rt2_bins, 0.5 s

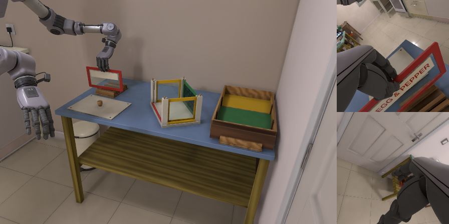R 420 -296 225, -2 -20 -98, 80 -59 11, 96, tips 15 -12 123, 26 105 124, 5 106 125, -16 106 122, -40 102 103. L 343 479 171, 0 0 -100, 37 93 0, 0, tips 15 -41 123, 21 -56 124, 5 -53 125, -11 -51 121, -29 -52 109. Base. Camera 902 -953 673, -10 88 -46, 99 13 4

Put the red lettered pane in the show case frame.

0 128 128 128 128 128 128 0 128 128 128 128 128 128 128 128 128 128 128 128 128 128 128 129 127 208 128 128 143 255 128 128 128 128 129 128 128 128 128 128 128 128 128 128 128 128 128 128
